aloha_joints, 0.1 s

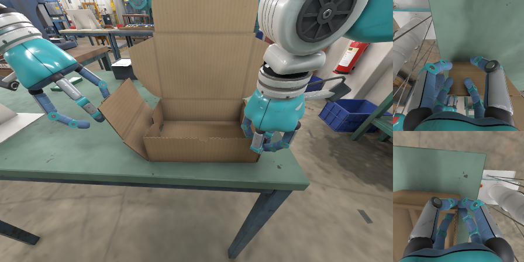R joints 65 37 -76 115 64 -95 -47, 367 -134 60, 10 -14 -98, -72 67 -17, 4, tips 0 -11 122, 5 0 121, 0 6 119, -14 0 122. L joints 49 62 -53 115 87 -71 -76, 401 199 112, 1 -40 -92, 69 66 -28, 49, tips 0 38 126, 25 0 124, 0 -24 124, -25 0 124. Torso joints 486. Base. Head 0 40. Camera 161 0 269, 77 0 -64, 0 -100 0
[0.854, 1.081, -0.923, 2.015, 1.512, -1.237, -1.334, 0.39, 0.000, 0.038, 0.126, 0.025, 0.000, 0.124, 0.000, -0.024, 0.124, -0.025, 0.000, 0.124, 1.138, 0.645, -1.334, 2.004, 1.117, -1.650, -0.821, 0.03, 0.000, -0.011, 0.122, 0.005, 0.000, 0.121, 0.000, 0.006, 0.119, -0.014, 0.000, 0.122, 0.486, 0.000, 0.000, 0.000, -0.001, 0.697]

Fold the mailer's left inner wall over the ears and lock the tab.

[0.883, 1.053, -0.948, 2.107, 1.440, -1.269, -1.196, 0.65, 0.000, 0.053, 0.123, 0.052, 0.000, 0.123, 0.000, -0.054, 0.122, -0.055, 0.000, 0.122, 1.138, 0.638, -1.340, 1.993, 1.119, -1.654, -0.825, 0.00, -0.001, 0.012, 0.104, -0.019, 0.001, 0.103, 0.000, -0.017, 0.098, 0.023, 0.001, 0.089, 0.486, 0.000, 0.000, 0.000, -0.001, 0.697]
